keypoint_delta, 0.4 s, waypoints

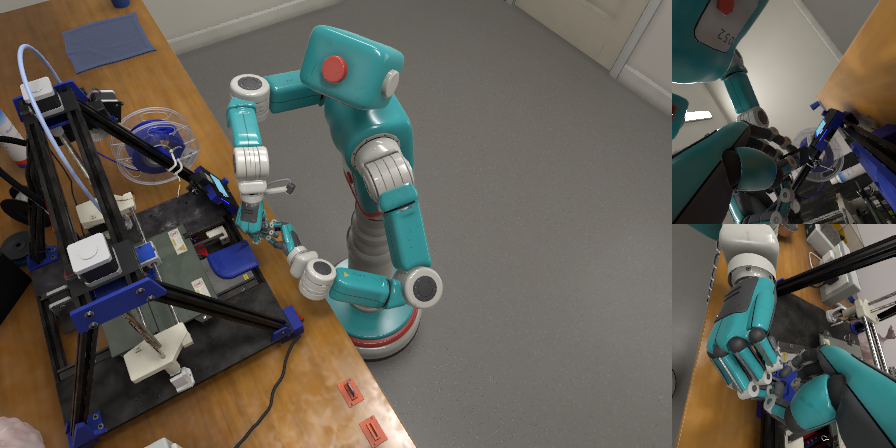R -158 803 541, 9 97 21, -24 23 -94, 1, tips 12 24 70, 12 41 72, 4 29 46, -7 27 40, -13 24 38. L -152 813 541, -93 23 29, -24 23 -94, 0, tips 11 -30 81, 15 -38 81, 1 -36 81, -7 -26 44, -14 -26 40. Camera 921, -1 82 57, 100 1 0

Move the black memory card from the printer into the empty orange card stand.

R500490499502498508499502496t500493502i500499501m500500500r500500500l501500500 L501500500500500499499500499t501481489i499508496m502508495r500500499l500500500
